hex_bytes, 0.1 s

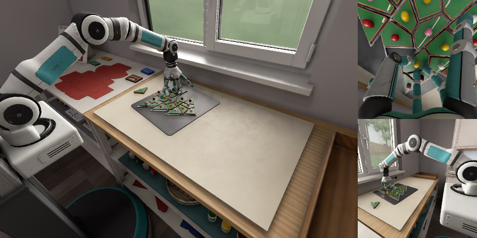R -67 564 950, 1 100 -9, -57 8 82, 23, tips 0 -23 146, 106 -34 136, 11 15 146, -11 13 146, -107 -35 134. Base. Camera 613, -5 63 77, 100 7 0

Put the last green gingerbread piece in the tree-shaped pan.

80C80B7C0800800800D718008008008127FE7EE800800800800800800800800800800800800
